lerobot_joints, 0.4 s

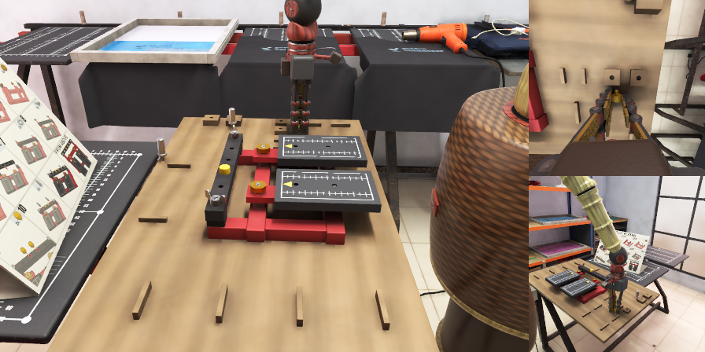R joints 31 23 40 88 0 28 -43, 498 -277 37, 0 0 -100, 22 -98 0, 18. Torso joints 261. Camera 370 729 461, 18 -85 -50, -98 -21 -1
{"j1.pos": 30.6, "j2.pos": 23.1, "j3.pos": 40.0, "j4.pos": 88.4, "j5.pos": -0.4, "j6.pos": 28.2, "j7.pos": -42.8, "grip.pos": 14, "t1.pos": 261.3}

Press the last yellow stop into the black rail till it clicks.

{"j1.pos": 30.6, "j2.pos": 22.3, "j3.pos": 40.1, "j4.pos": 89.1, "j5.pos": -0.4, "j6.pos": 28.3, "j7.pos": -42.8, "grip.pos": 10, "t1.pos": 261.3}
